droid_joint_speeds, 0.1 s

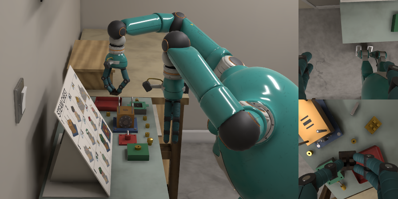R joints 142 78 -99 97 113 -89 66, 526 -256 114, 1 -1 -100, 94 -35 1, 17, tips 0 -17 145, 12 17 147, -12 17 147. L joints 142 106 -67 125 -48 113 -30, 316 309 220, 0 -1 -100, 0 -100 1, 126, tips 0 75 145, 12 -74 147, -12 -74 147. Torso joints 353. Camera 350 1574 792, 2 -93 -36, -100 -4 4

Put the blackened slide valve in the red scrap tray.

[-0.27, 0.13, -0.11, -0.28, -0.17, 0.14, 0.30, 0.98, 0.000, 0.000, 0.000, 0.000, 0.000, 0.000, 0.000, 0.000, 0.000, 0.00, 0.00, 0.00, 0.00, 0.00, 0.00, 0.00, 0.00, 0.000, 0.000, 0.000, 0.000, 0.000, 0.000, 0.000, 0.000, 0.000, -0.001]
